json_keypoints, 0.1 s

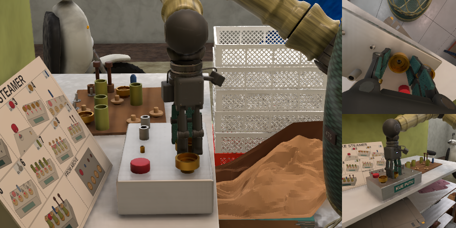R 537 43 110, 0 -1 -100, -2 100 -1, 52. Camera 732 1112 581, -14 -92 -35, -99 16 -2
{"arm": {"points": [536.5, 43.5, 230.2, 537.3, 6.8, 110.4, 536.1, 78.9, 110.0]}}

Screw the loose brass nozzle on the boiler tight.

{"arm": {"points": [536.6, 43.2, 230.0, 553.2, 10.9, 110.1, 519.7, 74.8, 109.9]}}
